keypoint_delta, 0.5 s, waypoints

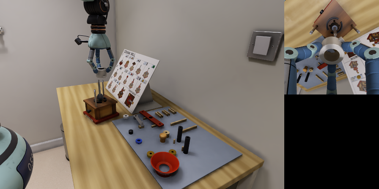R -177 189 734, 0 100 -1, 56 1 83, 42, tips 0 -28 146, 25 15 146, -25 15 146. Base. Camera 428, 1 39 92, 100 -3 0

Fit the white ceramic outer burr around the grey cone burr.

R484574511511500510490500488t500516494i480489491m520485490 B500500500
